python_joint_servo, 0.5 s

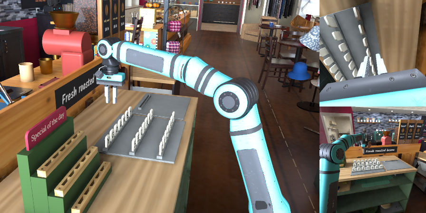R joints -1 18 68 0 94 66, 838 8 164, -1 0 -100, 91 41 -1, 20. Base. Camera -20 912 624, 52 -77 -36, -82 -57 5
arm.servo_j([-0.010, 0.321, 1.182, 0.001, 1.643, 1.159])
arm.gripper.move(0.020)
base.move(0.000, 0.000, 0.000)

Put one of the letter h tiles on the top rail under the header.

arm.servo_j([0.152, 0.397, 1.173, -0.004, 1.571, 0.998])
